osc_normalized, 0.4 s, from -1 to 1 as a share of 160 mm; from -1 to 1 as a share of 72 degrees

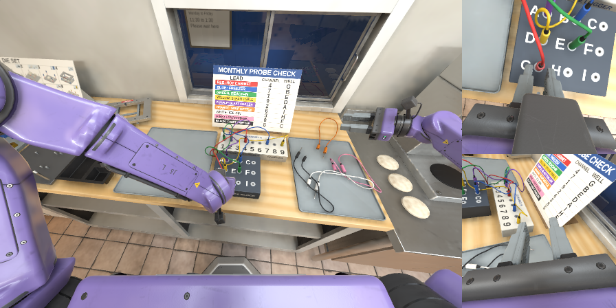R 566 -412 225, 51 79 -33, 84 -39 36, 32. L 401 29 94, 57 -6 -82, -11 -99 0, 21. Base. Head 0 52. Camera 126 -1 595, 62 0 -78, 0 -100 0

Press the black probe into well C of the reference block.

[-0.028, 0.095, -0.031, -0.323, -0.241, 0.186, 0.43, -0.098, 0.085, 0.324, -0.094, 0.134, 0.040, -0.41, 0.000, 0.000, 0.000, 0.000, 0.000]
